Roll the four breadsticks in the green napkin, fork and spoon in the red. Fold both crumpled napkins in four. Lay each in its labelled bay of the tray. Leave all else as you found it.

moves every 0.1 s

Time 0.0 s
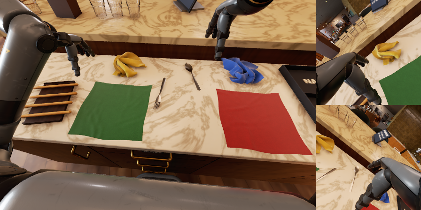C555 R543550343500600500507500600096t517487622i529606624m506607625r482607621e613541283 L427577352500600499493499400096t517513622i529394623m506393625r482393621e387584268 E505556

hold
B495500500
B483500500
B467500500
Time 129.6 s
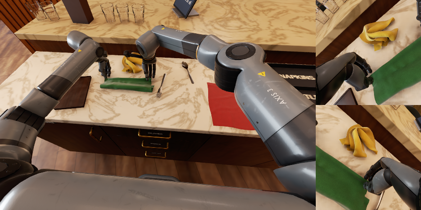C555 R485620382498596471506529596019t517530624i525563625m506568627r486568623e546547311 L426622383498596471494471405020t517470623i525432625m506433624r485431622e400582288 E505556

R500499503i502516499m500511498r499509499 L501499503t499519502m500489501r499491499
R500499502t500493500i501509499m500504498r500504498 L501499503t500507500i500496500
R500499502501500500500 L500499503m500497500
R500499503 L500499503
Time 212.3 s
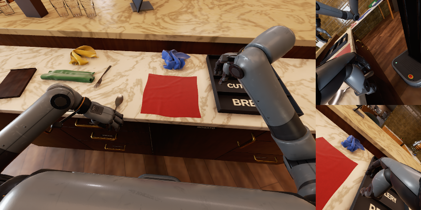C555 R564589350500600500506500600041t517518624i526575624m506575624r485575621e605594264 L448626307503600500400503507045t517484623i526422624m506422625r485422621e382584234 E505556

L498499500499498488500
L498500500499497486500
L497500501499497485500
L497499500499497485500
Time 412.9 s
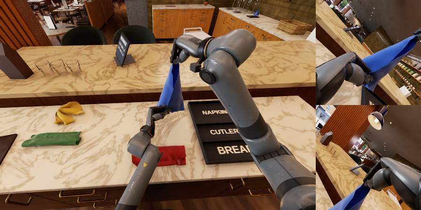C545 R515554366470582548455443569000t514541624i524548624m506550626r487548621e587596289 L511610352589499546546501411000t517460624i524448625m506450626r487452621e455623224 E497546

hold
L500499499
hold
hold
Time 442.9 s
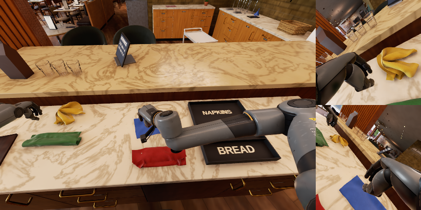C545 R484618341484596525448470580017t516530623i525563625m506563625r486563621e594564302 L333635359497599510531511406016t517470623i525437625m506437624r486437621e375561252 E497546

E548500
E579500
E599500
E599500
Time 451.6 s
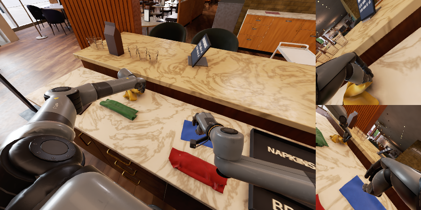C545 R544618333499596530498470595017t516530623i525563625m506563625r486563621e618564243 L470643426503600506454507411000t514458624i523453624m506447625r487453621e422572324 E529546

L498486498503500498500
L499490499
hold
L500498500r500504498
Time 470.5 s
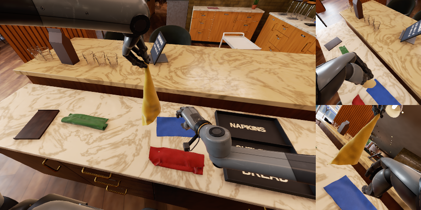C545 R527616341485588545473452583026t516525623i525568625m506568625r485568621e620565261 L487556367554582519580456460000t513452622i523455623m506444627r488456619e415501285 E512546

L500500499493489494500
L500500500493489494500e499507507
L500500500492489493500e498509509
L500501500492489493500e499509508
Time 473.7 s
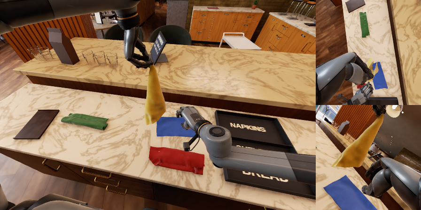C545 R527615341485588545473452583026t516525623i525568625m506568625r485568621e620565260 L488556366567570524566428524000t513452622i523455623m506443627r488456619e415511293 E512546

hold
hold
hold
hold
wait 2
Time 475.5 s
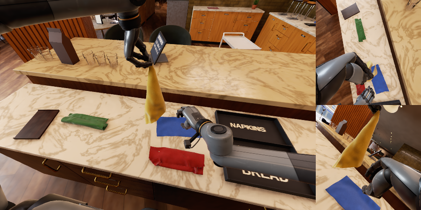C545 R527615341481589542477455586026t516525623i525568625m506568625r485568621e620564260 L488556366566572523571431513000t513452622i523455623m506443627r488456619e415510293 E512546

R500498501495503507500 L501499500508511507500
R500499500495503507500 L501499500508511507500e501493495
R500499500495503507500 L500500499508511506500
R501498500495503508500 L501499499508511506500e501492494
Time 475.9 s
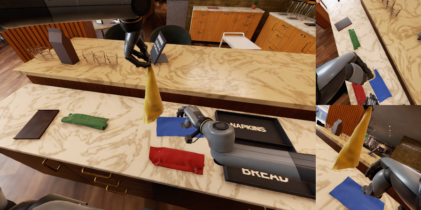C545 R527615342472589535486460591026t516525623i525568625m506568625r485568621e621564259 L488556366561576521579439490000t513452622i523455623m506443627r488456619e414508291 E511546

R501498500496503508500 L500499500508511507500
R500499500496503507500 L501499500508511507500
R500500501496503507500 L501500500508511507500
R500499501496503507500e501499498 L500500500508511507500
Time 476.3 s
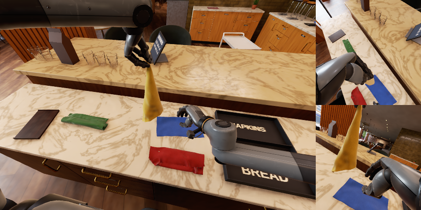C545 R527614342463588531495465593026t516525623i525568625m506568625r485568621e621565258 L489556366556580520581450470000t512452622i523455623m506443627r488456619e414506289 E512546

R501499500496503508500 L500500500508511507500
R500499500497503508500 L500499499508511506500
R500500500497503507500 L500499499507511506500
R500499500498503507500 L501499499507512507500
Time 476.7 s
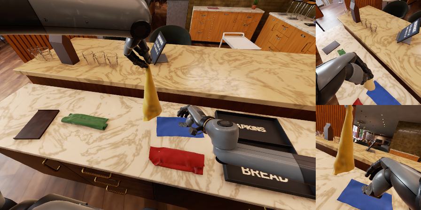C545 R527614342455585528503469595026t516525623i525568625m506568625r485568621e622566256 L489556366552583520579463452000t512452622i523455623m506443627r488456619e413506288 E512546

R501499500498503508500 L501500500508512507500
R501499500498503508500 L500500500508511506500
R500499500498503507500 L500499500508511506500
R500499500499503507500 L500499499508511507500
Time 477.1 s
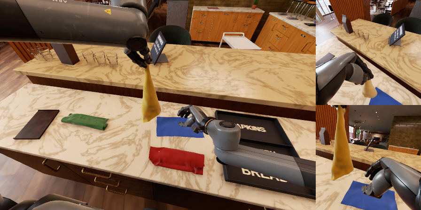C545 R527613342447580528510473596026t516525623i525568625m506568625r485568621e622568254 L489556367546586521572477435000t512452622i523455623m506443627r488456619e411506286 E512546

R500500500499503508500e500506495 L501500499508511507500
R500500500500503508500 L501500499508511506500
R500500500500503507500 L501500500508511506500
R499500500500503507500 L500499500508511507500
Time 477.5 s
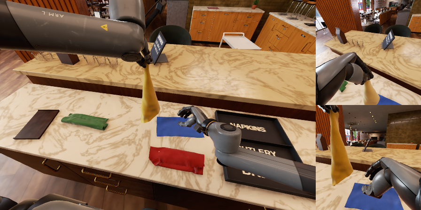C545 R526613342439574530517475595026t516525623i525568625m506568625r485568621e622571251 L489556366541588524562492422000t512452622i523455623m506443627r488456619e408507285 E512546

R499499500501503508500 L500500499508511507500e493505498
R500499500501504508500 L500500499508511507500
R500499500501504508500 L501500499509512508500
R500499500501504509500 L501499499509512509500
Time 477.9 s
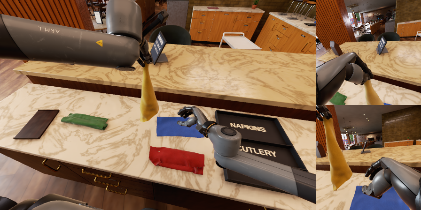C545 R526612342433566534525477594026t516525623i525568625m506568625r485568621e621577247 L489556366535589528547510412000t512452622i523455623m506443627r488456619e406508284 E512546

R500500500501504509500 L501500499509511509500
R500500500501504509500 L501500499509511508500
R500500500501504509500 L501500499509511508500
R500500500501504509500e494516489 L501500499509511508500
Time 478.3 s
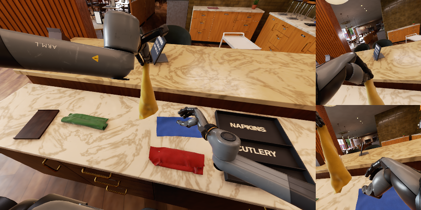C545 R526612342427556539534480592026t516525623i525568625m506568625r485568621e619584242 L489556366528589535529527408000t512452622i523455623m506443627r488456619e403509283 E512546

R499499500501504509500 L501500499509511509500
R499499501501504510500 L501500499509511509500
R500500501502504510500 L501500499509512508500e494501495
R500500500502504509500e483527481 L500501499508512507500
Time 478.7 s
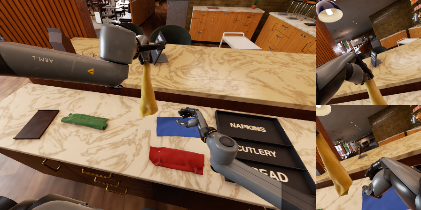C545 R526612343422544544542484589026t516525623i525568625m506568625r485568621e615593237 L489556366523588542509541409000t512452622i523455623m506443627r488456619e401510281 E512546

R499500500501504509500 L500500499508511507500
R498499500501503509500e479527481 L500500499507511507500
R499499501502503509500 L501501499507512507500
R499500501502504509500e473526480 L500501499507512506500
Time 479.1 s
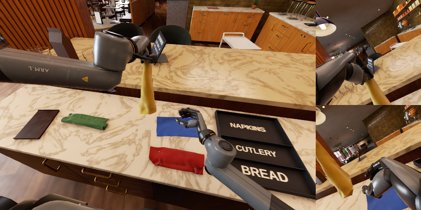C545 R525611343419534548547488587026t516525623i525568625m506568625r485568621e607604229 L490556366521586547491550414000t512452622i523455623m506443627r488456619e398512280 E512546

R499500500501504508500e472524481 L500500499506511505500
R499500500501503508500 L500500499505511505500
R498500500502503508500 L500500500505512505500e495501494
R499500500502503508500 L501500500504512504500
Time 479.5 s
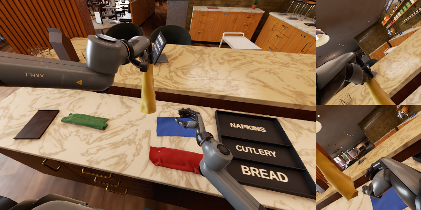C545 R525611343418522553553493584026t516525623i525568625m506568625r485568621e595613222 L490556366523583550470556423000t512452622i523455623m506443627r488456619e395514277 E512546

R499501500502502507500 L501500500504511503500
R498501500502502506500 L500501500503511502500
R498501501501502506500 L501500500502512502500
R498500501501502506500 L501499500501512501500
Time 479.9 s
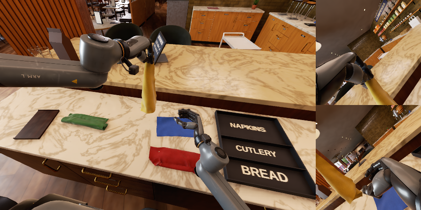C545 R524611343418513556556496583026t516525623i525568625m506568625r485568621e585618216 L491556366529582549455557431000t512452622i523455623m506443627r488456619e392516276 E512546

R497500500502502506500 L503500500500513500500
R497501500502503506500 L504500500500513500500
R497501500502503505500 L503499500499513500500
R497500500502502505500 L503499499499512499500
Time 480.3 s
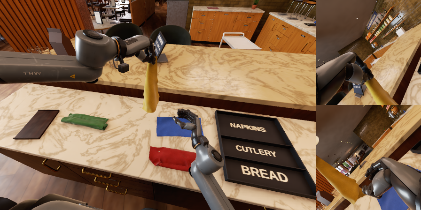C545 R523611343419505559559499581026t516525623i525568625m506568625r485568621e571622212 L492556366538582542443557441000t512452622i523455623m506443627r488456619e392518276 E512546

R497500500502502504500 L503500499499511499500
R499500501502501503500 L502501500499509499500
R499500501501501502500 L502499500499506499500
L501499500499503500500
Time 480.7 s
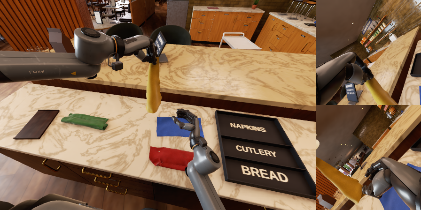C545 R522611344420500561561500580026t516525623i525568625m506568625r485568621e562623210 L493556365543582537437557447000t512452622i523455623m506443627r488456619e391521277 E512546

hold
hold
hold
hold
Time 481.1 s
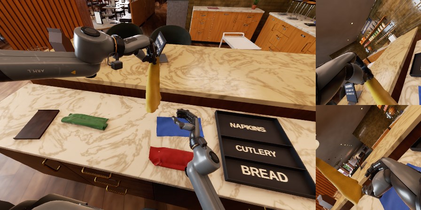C545 R522611344420500561561500580026t516525623i525568625m506568625r485568621e561623210 L493556365543583536437556447000t512452622i523455623m506443627r488456619e391520278 E512546

hold
hold
hold
hold
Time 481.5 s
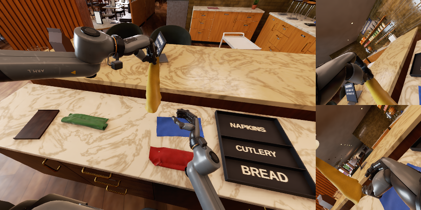C545 R522611344420500561561500580026t516525623i525568625m506568625r485568621e561623210 L493556365543583536437556447000t512452622i523455623m506443627r488456619e391520278 E512546

hold
hold
hold
hold
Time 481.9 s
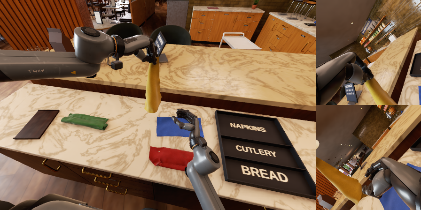C545 R522611344420500561561500580026t516525623i525568625m506568625r485568621e561623210 L493556365543583536437556447000t512452622i523455623m506443627r488456619e391520277 E512546

hold
hold
hold
hold
hold
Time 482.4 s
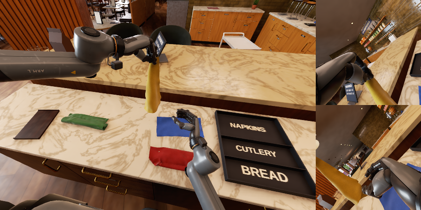C545 R522611344420500561561500580026t516525623i525568625m506568625r485568621e561623210 L493556365543583536437556447000t512452622i523455623m506443627r488456619e391520277 E512546

hold
hold
hold
hold
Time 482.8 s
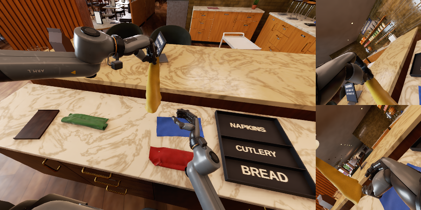C545 R522611344420500561561500580026t516525623i525568625m506568625r485568621e561623210 L493556365543583536437556447000t512452622i523455623m506443627r488456619e391520278 E512546

hold
hold
hold
hold
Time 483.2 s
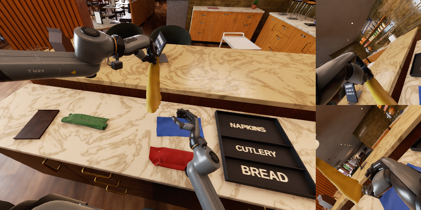C545 R522611344420500561561500580026t516525623i525568625m506568625r485568621e561623210 L493556365543583536437556447000t512452622i523455623m506443627r488456619e391520278 E512546

hold
hold
L500500499500503500500
L499499498500506500500
L498499497500509500500
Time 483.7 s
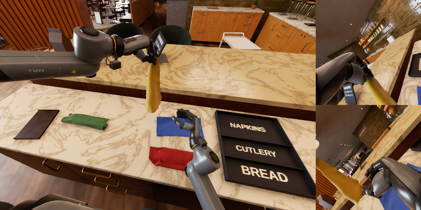C545 R522611344420500561561500580026t516525623i525568625m506568625r485568621e561623210 L493556365544583535435556449000t512452622i523455623m506443627r488456619e391521278 E512546

L497499496500511500500
L497498495500513500500
L497498494500514500500e503495501
L497499494500514500500e506492502
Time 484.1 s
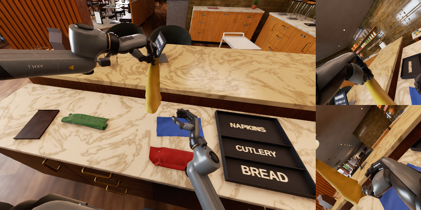C545 R522611344420500561561500580026t516525623i525568625m506568625r485568621e561623210 L492555362550583525426556463000t512452622i523455623m506443627r488456619e391521278 E512546

L497498494500514500500e507493504
L498499494500515500500e508493506
L497499495500515500500e510492507
L497499495499515500500e511492508
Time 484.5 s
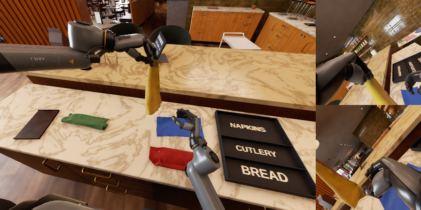C545 R522611344420500561561500580026t516525623i525568625m506568625r485568621e561623210 L491555359555582514420557480000t512452622i523455623m506443627r488456619e395517280 E512546

L498498495499514500500e512492508
L498498495500514501500e514491509
L498498494500515501500
L498498494500515500500
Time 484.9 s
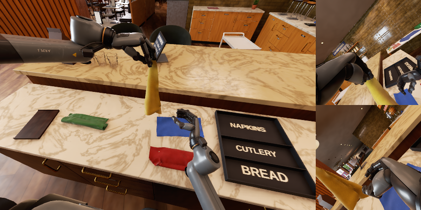C545 R522611344420500561561500580026t516525623i525568625m506568625r485568621e561623210 L490554357556583503418556495000t512452622i523455623m506443627r488456619e400514284 E512546

L498499495500514500500
L498499495499514500500
L498499494499515500500
L498498494500515500500
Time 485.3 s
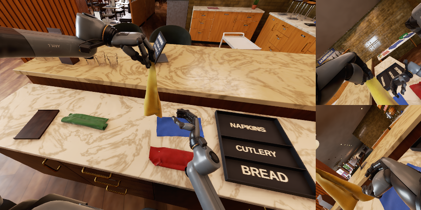C545 R522611344420500561561500580026t516525623i525568625m506568625r485568621e562623210 L489553354556582489419557516000t512452622i523455623m506443627r488456619e406514289 E512546

L498498495500514500500
L498499495500513500500
L499499495500512500500e511506511
L499499496500510501500e506510510
